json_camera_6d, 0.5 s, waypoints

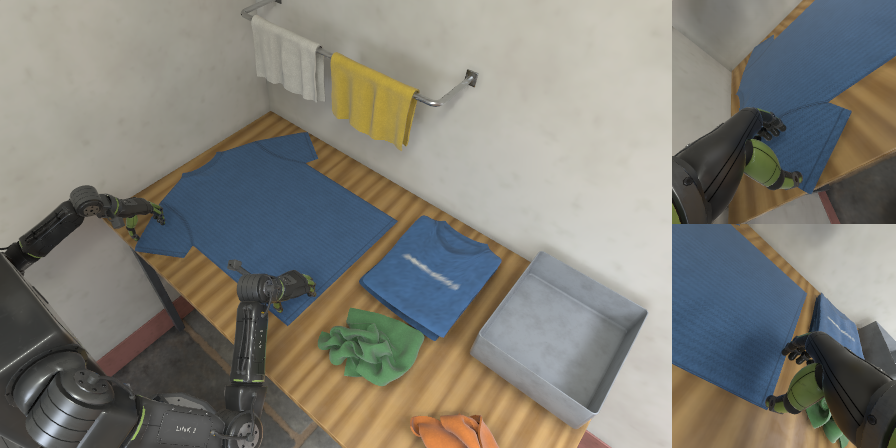R -119 197 1220, 1 63 78, 67 -58 47, 70, tips 15 6 124, 21 91 126, 4 90 125, -12 89 122, -27 91 108. L -566 16 1384, 1 65 76, -66 57 -48, 70, tips 15 -6 124, 21 -91 126, 4 -90 125, -12 -89 122, -28 -91 108. Base. Camera 1924, 0 -65 -76
{"right": {"position": [-0.119, 0.197, 1.220], "rotation": [-0.746, -0.515, 0.422, 0.666, -0.582, 0.467], "gripper": 0.070, "thumb": [0.015, 0.006, 0.124], "index": [0.021, 0.091, 0.126], "middle": [0.004, 0.090, 0.125], "ring": [-0.012, 0.089, 0.122], "little": [-0.027, 0.091, 0.108]}, "left": {"position": [-0.566, 0.016, 1.384], "rotation": [0.748, 0.501, -0.436, -0.664, 0.570, -0.485], "gripper": 0.070, "thumb": [0.015, -0.006, 0.124], "index": [0.021, -0.091, 0.126], "middle": [0.004, -0.090, 0.125], "ring": [-0.012, -0.089, 0.122], "little": [-0.028, -0.091, 0.108]}, "base": [0.000, 0.000, 0.000]}

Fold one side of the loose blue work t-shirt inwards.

{"right": {"position": [-0.118, 0.210, 1.233], "rotation": [-0.747, -0.515, 0.421, 0.665, -0.587, 0.461], "gripper": 0.055, "thumb": [0.015, 0.018, 0.124], "index": [0.021, 0.084, 0.126], "middle": [0.004, 0.084, 0.125], "ring": [-0.012, 0.084, 0.122], "little": [-0.027, 0.087, 0.109]}, "left": {"position": [-0.565, 0.027, 1.398], "rotation": [0.748, 0.501, -0.436, -0.664, 0.571, -0.483], "gripper": 0.059, "thumb": [0.015, -0.013, 0.124], "index": [0.021, -0.086, 0.126], "middle": [0.004, -0.084, 0.125], "ring": [-0.012, -0.084, 0.122], "little": [-0.028, -0.087, 0.109]}, "base": [0.000, 0.000, 0.000]}
